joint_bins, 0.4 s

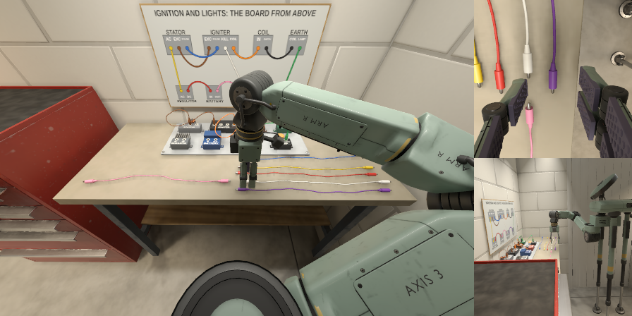R joints 77 113 -65 127 -57 95 146, 553 -30 79, 0 0 -100, -100 0 0, 50. Torso joints 487. Base. Head 0 43. Camera 239 0 442, 73 0 -68, 0 -100 0

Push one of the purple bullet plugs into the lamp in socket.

129 122 112 141 114 115 133 55 128 128 128 128 128 128
